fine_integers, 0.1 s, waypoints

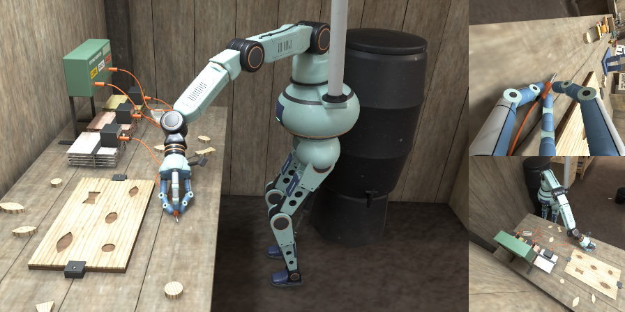R 445 687 840, -9 79 -61, 83 40 39, 15, tips 0 -13 149, 15 9 147, -12 9 150. Base. Camera 326 1684 1529, -3 -88 -47, -100 2 3
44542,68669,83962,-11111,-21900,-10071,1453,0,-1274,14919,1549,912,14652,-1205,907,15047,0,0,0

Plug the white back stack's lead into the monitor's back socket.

45278,67108,91154,-13138,-20999,-10847,53,0,-906,14737,1583,947,14710,-693,153,14758,-61,25,1
